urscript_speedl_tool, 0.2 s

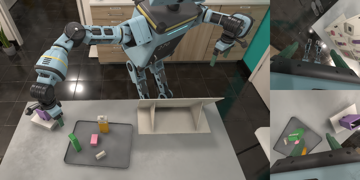R -380 804 538, -1 100 1, -75 -2 66, 73. L 472 670 848, 0 100 0, -79 0 -62, 110. Base. Camera 989, 1 74 68, 100 -1 0

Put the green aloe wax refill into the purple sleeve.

speedl(in_tool([-0.007, -0.251, 0.012, 0.00, 0.00, 0.43]), a=5) # right
rq_move(89) # right
speedl(in_tool([0.000, 0.000, 0.000, 0.00, 0.00, 0.00]), a=5) # left
rq_move(0) # left
set_base([0.000, 0.000, 0.00])
